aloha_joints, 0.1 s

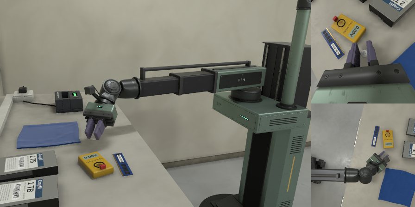R joints -10 156 156 48 -55 118, 833 257 60, 45 70 -55, 84 -54 0, 19. Torso joints 591. Camera 954 1099 422, -35 -89 -29, -93 35 4
[-0.183, 0.156, 0.156, 0.829, -0.960, 2.052, 0.20, 0.591]

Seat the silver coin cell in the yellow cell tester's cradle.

[-0.235, 0.169, 0.169, 0.867, -1.013, 1.997, 0.18, 0.592]
